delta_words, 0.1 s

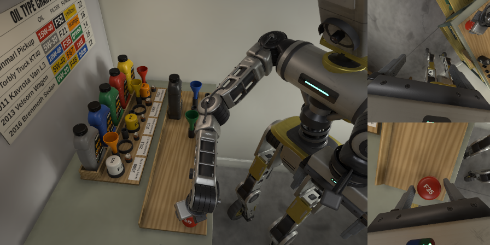R 23 739 361, -12 94 32, 93 0 36, 72. L 277 457 232, 0 100 0, -50 0 86, 110. Base. Camera 812, 0 69 72, 100 0 0

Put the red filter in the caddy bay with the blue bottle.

R down 13 near 1 tipaway 0 B500500500
